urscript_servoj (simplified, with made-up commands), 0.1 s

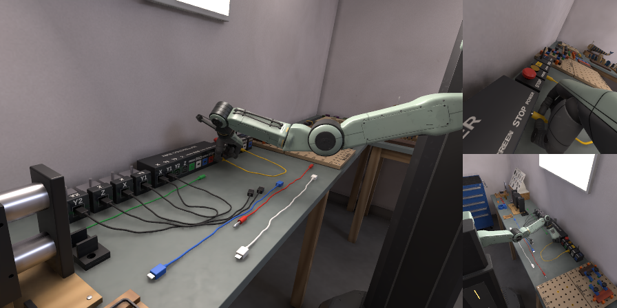R joints 74 58 41 -39 -96 103, 149 -753 20, 1 -22 -98, -100 -2 0, 1, tips 22 41 129, 24 68 131, 8 54 76, -13 52 67. Torso joints 468. Base. Camera 1017 -127 425, -78 -53 -33, -58 81 9
servoj([1.2994, 1.0192, 0.7131, -0.6797, -1.6813, 1.8035])
rq_move(252)
set_thumb([0.022, 0.041, 0.129])
set_index([0.024, 0.068, 0.131])
set_middle([0.008, 0.054, 0.076])
set_ring([-0.013, 0.052, 0.067])
set_torso([0.468])
set_base([0.000, 0.000, 0.0000])

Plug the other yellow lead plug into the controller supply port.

servoj([1.3000, 1.0302, 0.6890, -0.6786, -1.6689, 1.8123])
rq_move(255)
set_thumb([0.024, 0.046, 0.127])
set_index([0.025, 0.063, 0.129])
set_base([0.000, 0.000, -0.0001])
